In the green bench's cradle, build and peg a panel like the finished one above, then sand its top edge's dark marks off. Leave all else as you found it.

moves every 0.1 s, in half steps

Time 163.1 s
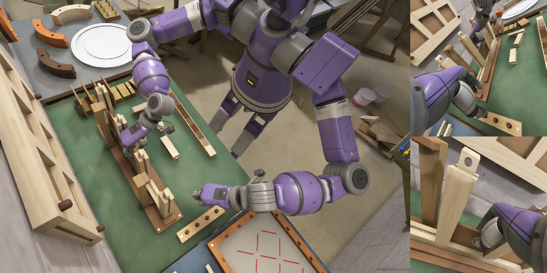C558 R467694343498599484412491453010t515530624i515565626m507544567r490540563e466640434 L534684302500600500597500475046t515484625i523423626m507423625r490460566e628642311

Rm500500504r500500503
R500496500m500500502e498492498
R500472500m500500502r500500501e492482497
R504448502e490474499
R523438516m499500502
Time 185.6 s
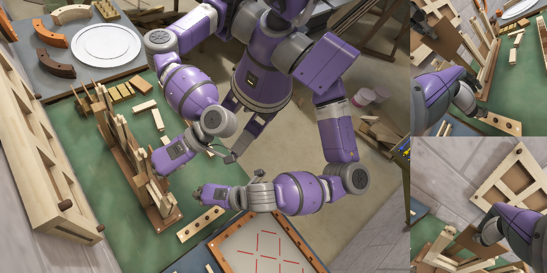C558 R496645306479598500417482447000t516538624i516553626m507545562r490544556e488611384 L534684302500600500597500475046t515484625i523423626m507423625r490460566e628642311

R503440506e500450502
R499444514502500496500e493446509
R492452523e484448519
R482466542e469450535
R470480559e455452552
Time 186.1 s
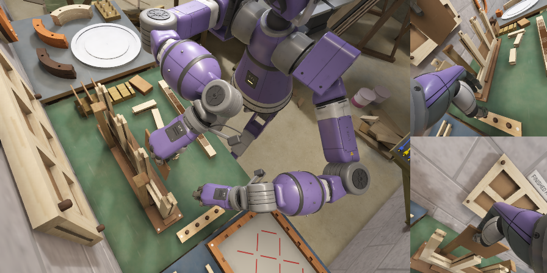C558 R495631312481598501417485447000t516538624i516553626m507545562r490544556e484597388 L534684302500600500597500475046t515484625i523423626m507423625r490460566e628642311

R465488569e452454562
R465490569e456464562
R466490567e460474563
R466492567e464472567
R470490561e470476561
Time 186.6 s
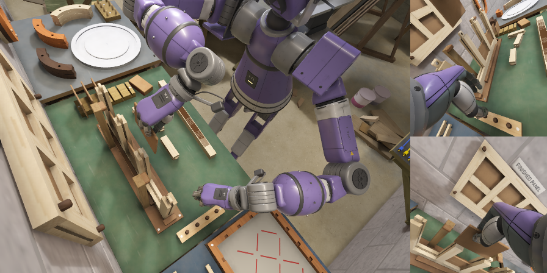C558 R485629330481598501417484447000t515538624i516553626m507545562r490544556e472588406 L534684302500600500597500475046t515484625i523423626m507423625r490460566e628642311

R475492552e475488552
R485496531
hold
hold
hold
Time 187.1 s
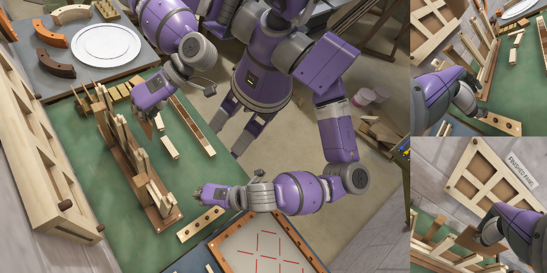C558 R482628337481598501417485447000t515538624i516553626m507545562r490544556e469586413 L534684302500600500597500475046t515484625i523423626m507423625r490460566e628642311

hold
hold
L490474497502488500500t500499500i500501500m500501500
L480448494504476500500
L475432492504468500500
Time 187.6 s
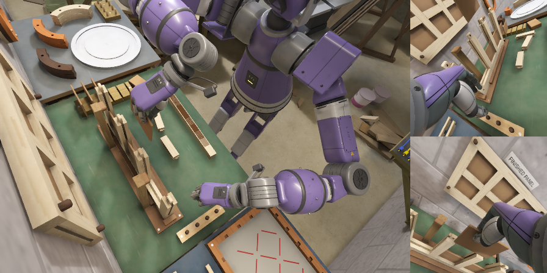C558 R482628337481598501417485447000t515538624i516553626m507545562r490544556e469586413 L532677301500600502599500487044t515483625i523423626m507424625r490460566e627641310

L475432492506466501500
L471424487506464503500
L468424481504464500500
L458420474502464498500
L450424471500464498500
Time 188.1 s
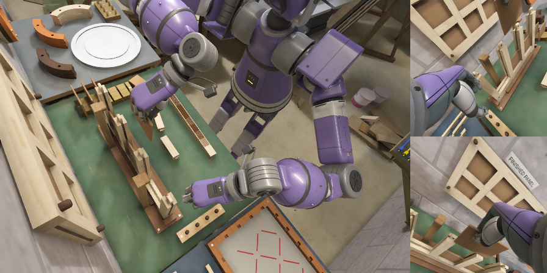C558 R482628337481598501417485447000t515538624i516553626m507545562r490544556e469586413 L522656296499600505598500520044t515483625i523424626m507424625r490460566e617637306

L442440474500464498500
L437460482500466498500
L432482492500464500500
L438500498502466502500
L450518501502470502500
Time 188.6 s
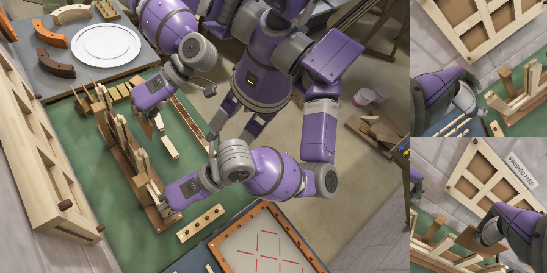C558 R482628337481598501417485447000t515538624i516553626m507545562r490544556e469586413 L505650293497600507586499551044t515483625i523424626m507424625r490460566e597634304

Rt500522491i505475488 L464528503500476502500
L482522504500486502500
hold
L500502500
hold
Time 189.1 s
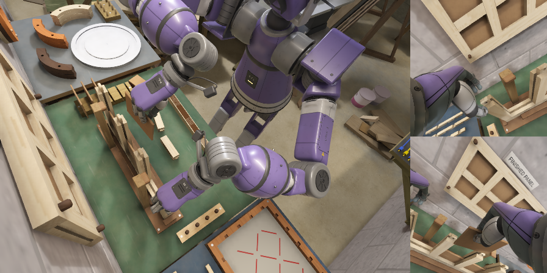C558 R482628337481598501417485447000t514538624i516553626m507545562r490544556e469586413 L502654293496600506581500558044t515483625i523424626m507424625r490460566e593636306

L500504500
L500524502
L498544504
L498554504
L498548504
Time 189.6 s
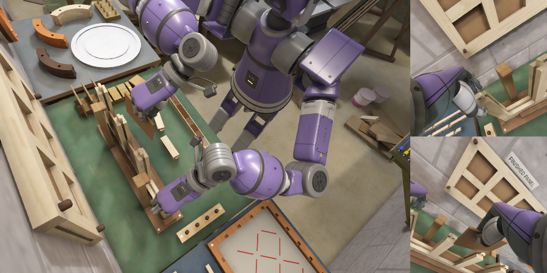C558 R482628337481598501417485447000t514538624i516553626m507545562r490544556e469586413 L501663294496600506581500558044t515483625i523424626m507424625r490460566e594640307

L500530502
hold
hold
Lt500496500i500503500m500503500
Lt500494500i500505500m500505500
Li500505500m500505500
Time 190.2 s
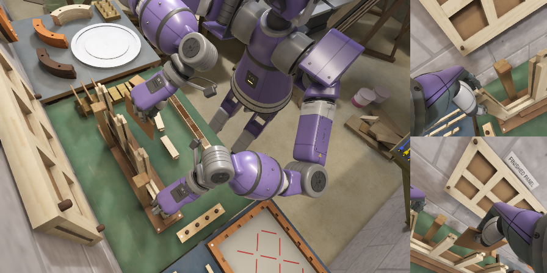C558 R482628337481598501417485447000t514538624i516553626m507545562r490544556e469586413 L501665294496600506581500558037t515479625i523427626m507427625r490460566e595642308

Lt500494500i500506500m500505500
Lt500494500i500506500m500505500
Rt503522491i505476489 Lt500494500i500506500m500505500
Lt500498500i500501500m500501500
Lt502481494i499509497m499508497r500500499
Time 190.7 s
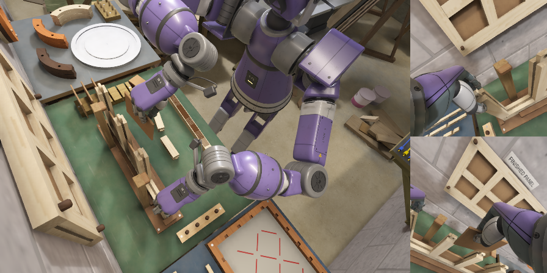C558 R482628337481598501417485447000t514538624i516553626m507545562r490544556e469586413 L501665294496600506581500558028t515475625i524432626m507432626r490460566e595641308

Lt504464485i498517494m499516493r500500497
Lt506453476i497524491m499522489
Lt506455477r500500497
L495498506498500500500i497525491m498523489r500500497
L491498513494500497500
L488498517492500495500r500500497
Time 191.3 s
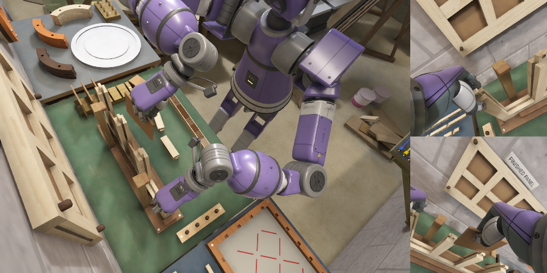C558 R482628337481598501417485447000t514538624i516553626m507545562r490544556e469586413 L500665295496600505581500558025t515472624i524432625m504432625r490460561e594642308

L491500515492500495500
L493506509494500495500r500499497
L495512506496500498500
L500520504
L502526502t505456477r500499498
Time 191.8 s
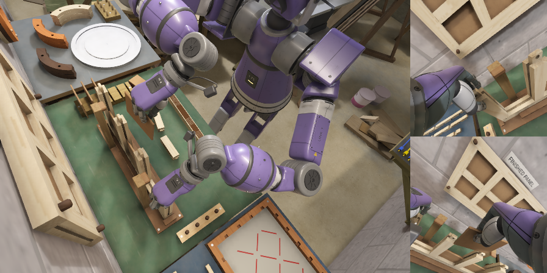C558 R482628338481598501417485447000t514538624i516553626m507545562r490544556e469586413 L499665298499600500581501558025t515472624i524432625m503432625r490459557e591642309

L504526500
hold
hold
Rt504522491
L502520498
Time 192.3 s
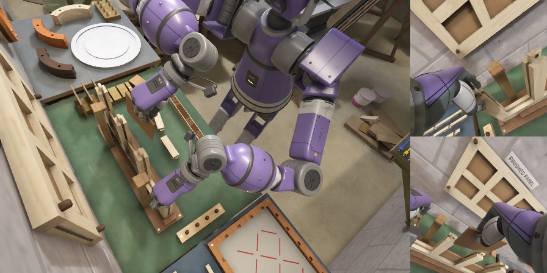C558 R482628338481598501417485447000t514538624i516553626m507545562r490544556e469586413 L499666298498600499581502558025t515472624i524432625m503432625r490458556e591642309

L500512498
L500502498
L500500498500500498500
hold
hold
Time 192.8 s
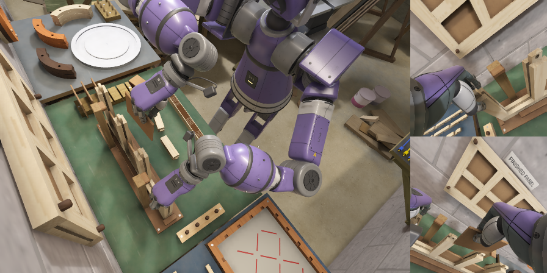C558 R482628337481598501417485447000t514538624i516553626m507545562r490544556e469586413 L499666298500600500581501558025t515472624i524432625m503432625r490458556e590642309

hold
Lt504465485i498519494m502517493r500499500
Lt501487497i499507499m501506498
Lt500501500i500499500m499500500r500501500
Li500499500m499499500r500501500
Lt500501500i500498500m499498500
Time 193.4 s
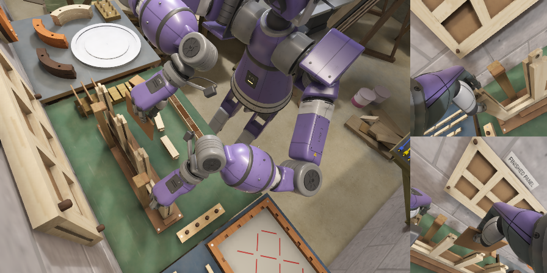C558 R482628338481598501417485447000t514538624i516553626m507545562r490544556e469586413 L499665297499600500581501558029t515475624i524430626m504431625r490458556e591642309

Lt500501500i500498500m499498500
Lt500506500i500495500m499494500r500500502
Lt500510500i500492500m501491500r500501505
Lt500508500i500495500m502494500r500501505
Lt500503500i500498500m503498500r500501506
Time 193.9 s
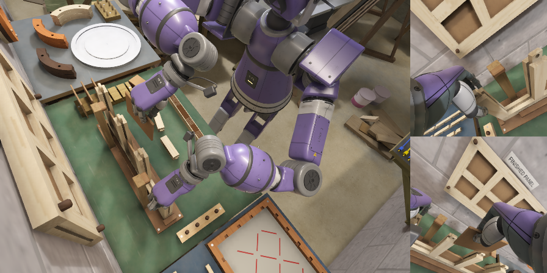C558 R482628337481598501417485447000t514538624i516553626m507545562r490544556e469586413 L499666297500600500581501558046t515484625i524423626m505422625r490459561e591642309

L500496500m502501500r500501505
L500472500r500501504
R500500496 L502446500
R502500478498502498500 L508428499502504500500r500500501
R506502456494502495500 L522428500502510502500
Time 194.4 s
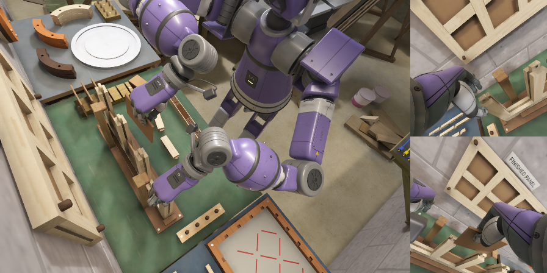C558 R482628334483598500416485448000t514538624i516553626m507545562r490544556e469586411 L500654298499600500582500557045t515483625i524423626m506423625r490460565e589638307

R516502433493504493500 L554456499502518502500r500500501e552480483
R525502422493508491500 L584496500502526498500e592494487
R534502421493512491500 L598528507501530494500e601504493
R533502425493514493500 L593542515499530490500
R524504436496512496500 L585556518499530494500
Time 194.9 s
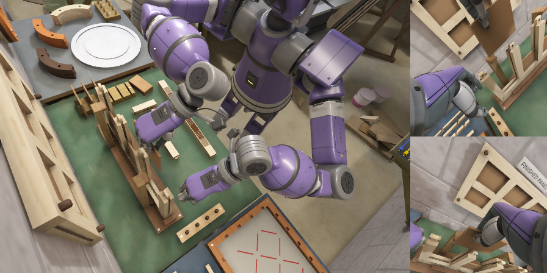C558 R489628314490599496410489457000t514538624i516553626m507545562r490544556e479589395 L522656299503600499594498535045t515483625i524423626m506423625r490460566e610636305

R515502449498508498500 L575560515500530502500
R511514465498504498500 L559556512502524504500
R506524474498502500500 L543542510502518504500
R501518488498502500500 L524522506
hold
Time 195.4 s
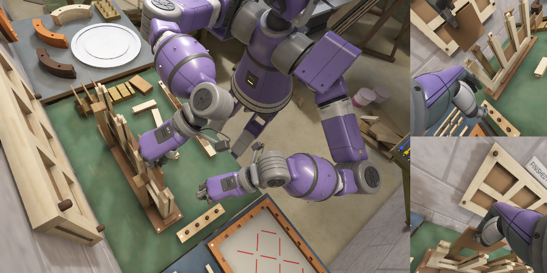C558 R491632307491599495409490460000t514538624i516553626m507545562r490544556e486591388 L534667302500600499598501519045t515483625i524423626m506423625r490460566e631636309

R500500500
Rt505523491i505477489e502492500
hold
hold
hold
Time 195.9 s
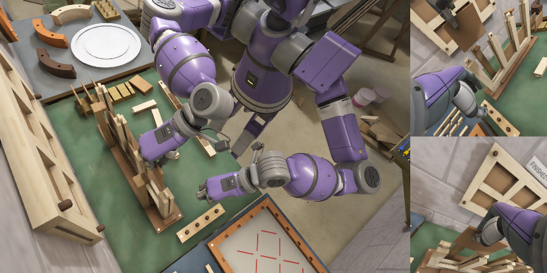C558 R492632307491599495409490460000t515538624i516552626m507545562r490544556e486590388 L534667302500600500598500519045t515483625i524423626m506423625r490460566e631636309

R500514500500498502500
R502528500
R502532500502498502500
R502528500
R502528500500500500500
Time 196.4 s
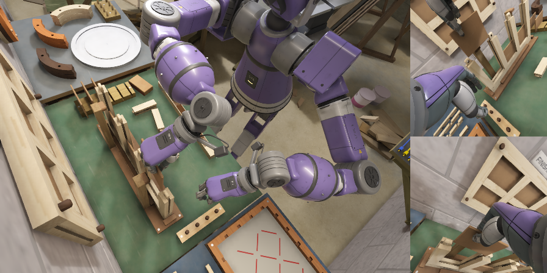C558 R492639307489599496410489459000t516538624i516552626m507545562r490544556e486593387 L534667302500600500598500519045t515483625i524423626m506423625r490460566e631636309

R500524500
R500516500
R500506500
hold
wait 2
R498500500502492498500
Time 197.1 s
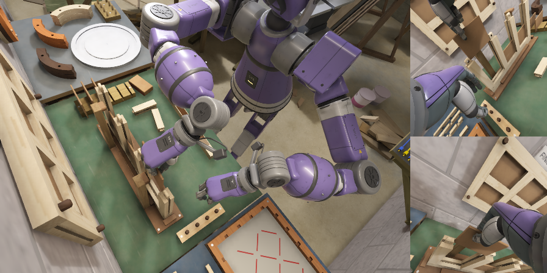C558 R492641307490599495409489459000t516538624i516552626m507545562r490544556e485596387 L534667302500600500598500519045t515483625i524423626m506423625r490460566e631636309

R496504500504488496500t503523490
R496510502502492498500
R500514500
R502510500
hold
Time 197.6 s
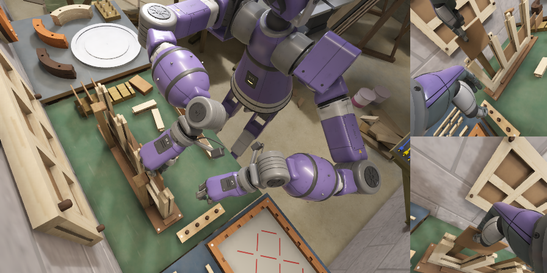C558 R492644307491600496412490454000t515538624i516553626m507545562r490544556e484597388 L534667302500600500598500519045t515483625i524423626m506423625r490460566e630636309

hold
R500512500
R500526500
R500532500
R500530500e500508500
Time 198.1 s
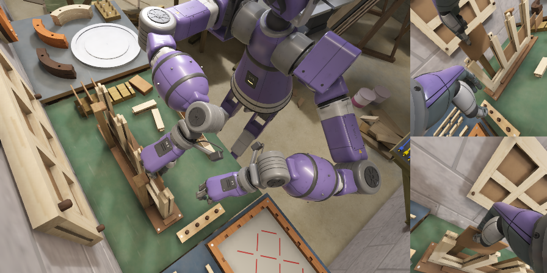C558 R492648307491600496412490454000t515538624i516553626m507545562r490544556e484599388 L534667302500600500598500519045t515483625i524423626m506423625r490460566e631636309

R502528500
R502526500
R502518500 L500502500
hold
hold
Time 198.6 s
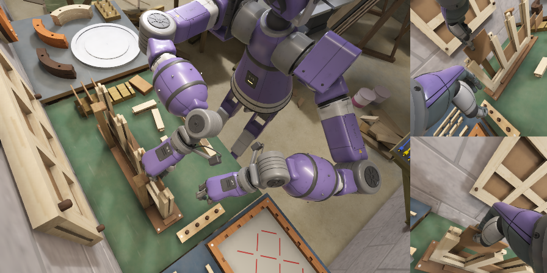C558 R492653307491600496412490454000t515538624i516553626m507545562r490544556e484601388 L534667302500600500598500519045t515483625i524423626m506423625r490460566e631636309

hold
hold
R500520500495494508500t502520492i504480491
R502540502490488517500t502517493i504482492
R504550504486488521500t501516494i503483493
R504550502484492523500t501514495i503484494
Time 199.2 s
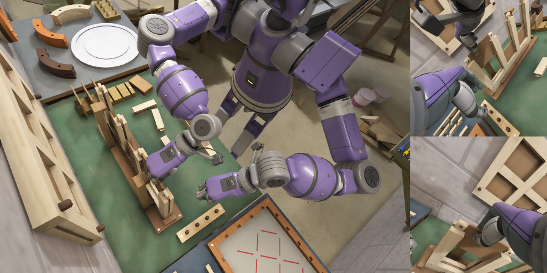C558 R492662307480597488417476449000t515538624i517553626m507545562r490544556e483605389 L534667302500600500598500519045t515483625i524423626m506423625r490460566e631636309

R504552502486496523500i503485494e507526493
R504554502486500523500t501513496i502485494e513528487
R504552502486502517500t501512496e515534487
R502554502489504511500e515538489
R500554500496504502500i502485495e513536493
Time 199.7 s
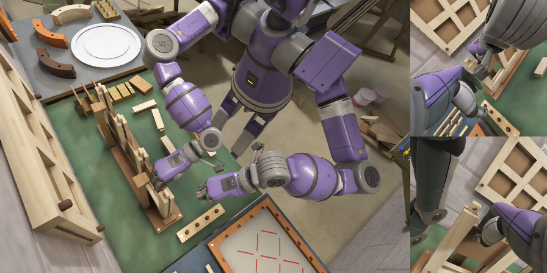C558 R493676307466591478422459453000t515538624i517554626m507545562r490544556e486614386 L534667302500600500598500519045t515483625i524423626m506423625r490460566e631636309

R498554500502502496500e510532497
R496550500505502494500t501512496e508528499
R498550500505500494500t501512496e506528499
R498550498505500492500e506528499
R498542498503500494500e506522501
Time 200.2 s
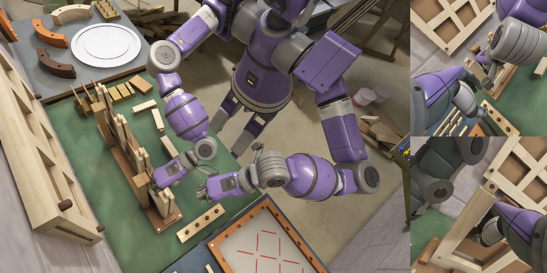C558 R492689307472594482418467452000t515537624i518554626m507545562r490544556e488621385 L534667302500600500598500519045t515483625i524423626m506423625r490460566e630636309

R498524500
R500508500500500500500
hold
hold
hold
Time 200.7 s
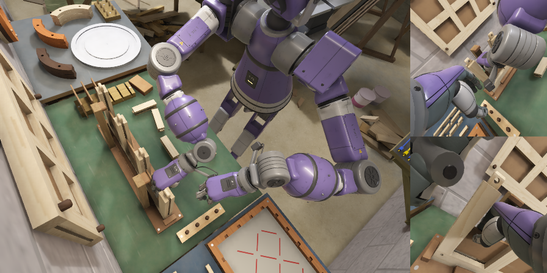C558 R493691307473595483418468452000t515537624i518554626m507545562r490544556e489623385 L534667302500600500598500519045t515483625i524423626m506423625r490460566e631636309

R498502500505500494500
R498504500507500491500
R498508500507498493500t502512496i500487495
R500512500505498494500
R500514500502500496500
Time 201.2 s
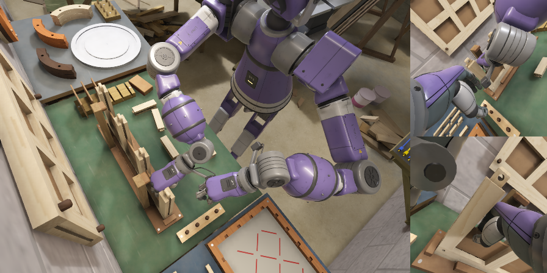C558 R492693307479597488417476450000t515537624i516553626m507545562r490544556e488623386 L534667302500600500598500519045t515483625i524423626m506423625r490460566e630636309

R500514500
hold
hold
hold
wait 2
R498498504496500498500
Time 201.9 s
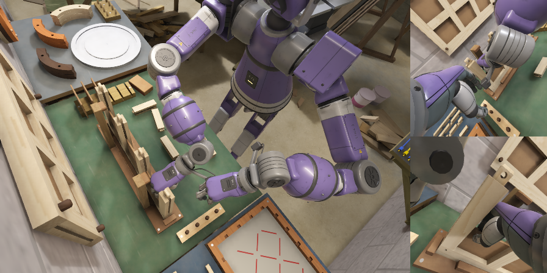C558 R493694307480597487416476450000t515537624i516553626m507545562r490544556e488624386 L534667302500600500598500519045t515483625i524423626m506423625r490460566e631636309

R498492504494500495500
R498498502494500495500
R498508500
R500510500
hold
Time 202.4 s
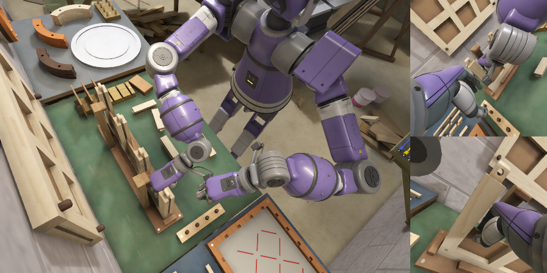C558 R492695307482597484416477451000t515537624i516553626m507545562r490544556e487625387 L534667302500600500598500519045t515483625i524423626m506423625r490460566e630636309

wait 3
Rt501506498i501493498
Rt500499500i500499500
Ri500501500
Rt500499500i500501500
Rt501498500i500502500
Rt500498500i499503500
Rt501492500i498516500m500499504r500498504
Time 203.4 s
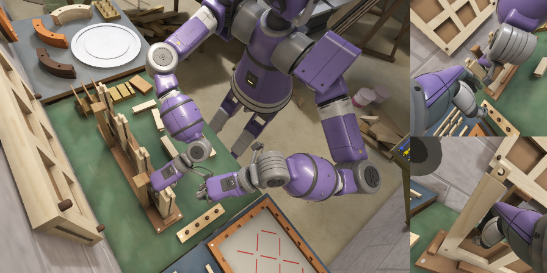C558 R492695307482597484416477451001t515533624i516554626m507545562r490544556e487625387 L534667302500600500598500519045t515483625i524423626m506423625r490460566e631636309

Rt501491500i498519499m500499506r500497506
Rt500494500i498514498r500497507
Rt499500500i500501499r500499506
Rt500503500i501495500m500498504r500500504
Rt500503500m500498504r500500503
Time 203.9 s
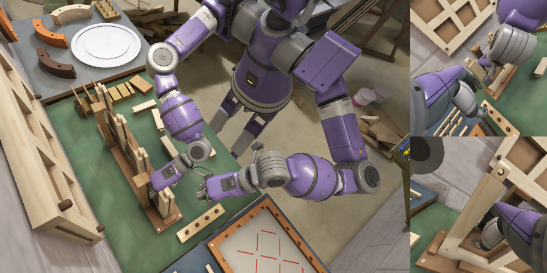C558 R492695307482597484416477451011t515528624i515566626m507542570r490540565e487625387 L534667302500600500598500519045t515483625i524423626m506423625r490460566e631636309

Ri500497500
Rm500500502
R500486502497500508500
R501464506494498520500e501478494
R511450513492498523500m499501501e499470494 L493508509502498498500m500499500
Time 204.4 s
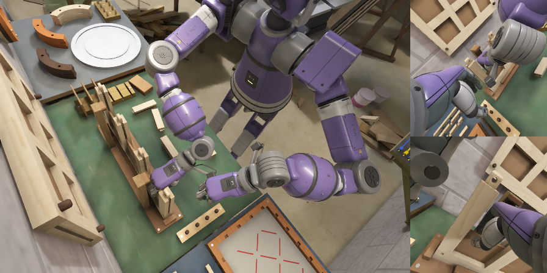C558 R492689308474595481419468451009t515529624i515565626m507542572r490540566e487623387 L534667302500600500598500519045t515483625i524423626m506423625r490460566e631636309

R524450524492498519500e496472496 L479520528503494494500
R530454545499494512500e485472507 L463532547503490492500
R530460569508490505500m500501501e470466521 L452540562503488490500
R514474586516484500500e454462540 L447546571505486490500
R487490595522480496500m500501501e440462561 L447548571505484490500
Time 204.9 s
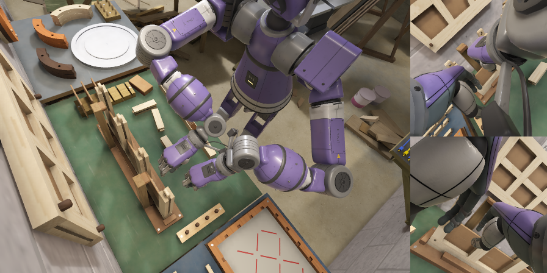C558 R498679324469594483427465442010t515529624i515565626m506543573r490540566e480614391 L523677317508600504595491529045t515483625i524423626m506422625r490460566e617645310

R465496599525476494500e430460582 L447552571505482488500
R455502598523476492500e433462594 L449554568505484488500
R449504598521476490500e435464610 L449556568507486489500
R445506595521474486500e442466627 L451558568507486489500
R441508593518474484500e453470640 L451558570507486489500
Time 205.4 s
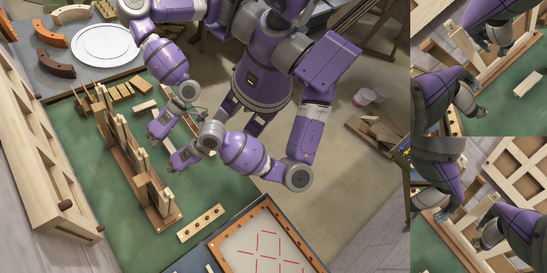C558 R485680351480598495441484421010t515529624i515565626m506543574r490540566e463605418 L510692336518598512588479542045t515483625i524423626m506422625r490460566e595657317

R439508591512474479500 L451552572507488489500
R439510591508474477500e480502671 L449548574505488488500
R437510591506474478500e497522677 L447544575505488486500
R439508591501476484500e517526664 L449542574505488486500
R443506593501476488500e533520646 L453542572503488486500
